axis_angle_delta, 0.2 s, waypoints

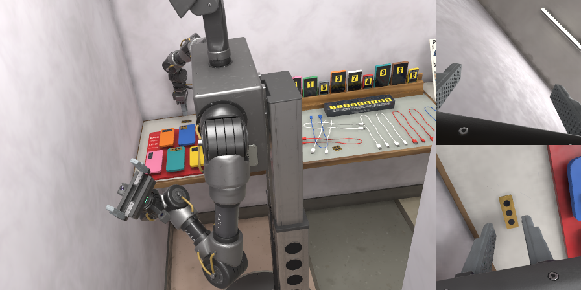R 249 -794 904, 0 0 -100, 11 99 0, 33. L 318 329 1371, 6 55 83, -52 -69 50, 110. Base. Camera 72 1082 1972, 2 -82 -57, -99 7 -13

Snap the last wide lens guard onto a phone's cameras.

right position: 0.2 0.0 -2.8; rotation: -0.67 0.51 0.53 0.2
left position: 0.0 0.0 0.0
base: 0.0 0.0 0.0
